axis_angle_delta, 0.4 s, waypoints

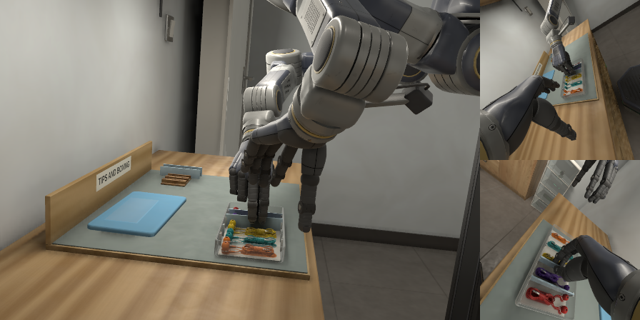R 396 174 44, -1 8 -100, 3 100 8, 0, tips 14 40 124, 24 54 125, 6 55 125, -10 42 56, -22 42 51. L 349 394 145, 8 -18 -98, -40 89 -20, 96, tips 15 12 123, 21 -106 124, 4 -106 125, -13 -107 122, -28 -104 102. Base. Camera 359 977 313, 9 -97 -21, -99 -11 8

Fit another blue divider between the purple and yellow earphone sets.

right position: 0.0 0.0 0.1; rotation: -0.98 -0.15 0.14 0.1; gripper: 0.8; thumb: 0.0 -0.4 0.0; index: 0.0 0.4 0.0; middle: 0.0 0.4 0.0; ring: 0.0 -0.1 0.1; little: 0.1 -0.2 0.1
left position: 0.0 0.0 0.0; rotation: 1.00 0.04 0.04 0.1
base: 0.0 0.1 0.0
